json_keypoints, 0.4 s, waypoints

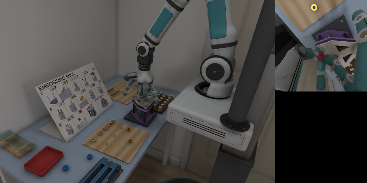R 390 13 192, 0 -1 -100, 17 -99 1, 13, tips 0 -15 147, 89 -28 145, 8 11 147, -9 12 147, -90 -29 145. Base. Camera -65 792 686, 47 -75 -46, -83 -55 5
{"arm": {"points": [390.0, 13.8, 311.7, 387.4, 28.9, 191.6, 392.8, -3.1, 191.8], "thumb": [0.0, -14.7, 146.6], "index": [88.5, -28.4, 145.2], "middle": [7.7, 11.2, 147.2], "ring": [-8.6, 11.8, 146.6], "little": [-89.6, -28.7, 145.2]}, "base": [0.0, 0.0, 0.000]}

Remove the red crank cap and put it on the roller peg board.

{"arm": {"points": [371.9, 82.6, 256.2, 374.6, 92.3, 136.2, 369.5, 73.0, 136.2], "thumb": [0.0, 1.3, 136.6], "index": [88.6, -28.5, 145.2], "middle": [-1.3, -2.2, 138.1], "ring": [0.4, -0.2, 137.6], "little": [-90.0, -29.3, 145.0]}, "base": [0.0, -0.1, 0.000]}
